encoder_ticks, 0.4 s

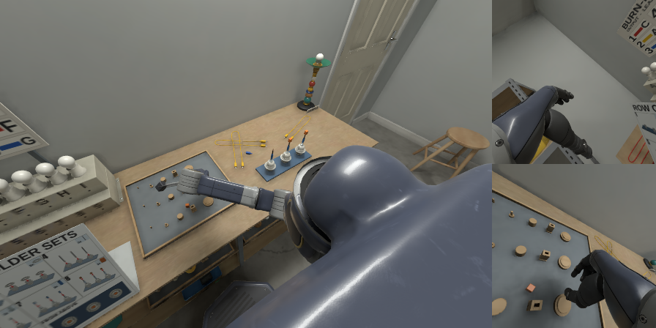R joints 38 32 -71 90 -3 -85 66, 526 -182 85, 0 0 -100, 85 -52 0, 14, tips 15 27 124, 15 67 125, 6 44 74, -10 40 66, -21 39 59. L joints 82 27 -73 134 -40 -82 33, 398 458 392, 34 71 -62, -45 -46 -77, 96, tips 15 12 123, 21 -106 124, 4 -106 125, -13 -107 122, -28 -104 102. Torso joints 610. Base. Head -43 49. Camera 90 -53 718, 48 -45 -76, -68 -73 0
2477,2415,1235,3077,2012,1079,2804,14,15,27,124,15,67,125,6,44,74,-10,40,66,-21,39,59,2981,2358,1221,3576,1597,1118,2428,96,15,12,123,21,-106,124,4,-106,125,-13,-107,122,-28,-104,102,610,0,0,2048,1559,2607

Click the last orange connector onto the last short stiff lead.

2296,2431,1261,2978,1993,1053,2952,14,15,26,124,15,67,124,6,44,74,-10,40,65,-21,39,59,2982,2357,1220,3577,1597,1118,2428,96,15,12,123,21,-106,124,4,-106,125,-13,-107,122,-28,-104,102,610,0,0,2048,1558,2607
